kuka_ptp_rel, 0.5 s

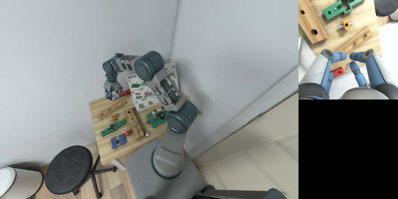R joints 50 -71 41 79 -18 53 13, 593 118 154, 2 21 -98, 92 39 10, 17, tips 0 -18 157, 18 0 157, 0 18 158, -77 0 159. Torso joints 590. Base. Head -28 52. Camera 7 128 796, 54 -29 -79, -47 -88 0

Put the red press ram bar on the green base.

PTP_REL {A1 -12.70, A2 18.76, A3 16.48, A4 -17.59, A5 -5.58, A6 0.17, A7 3.76}
GRIP(16.5)
SET_ring({ring_x -3.3, ring_y 0.0, ring_z 0.1})
SET_torso({t1 -1.7})
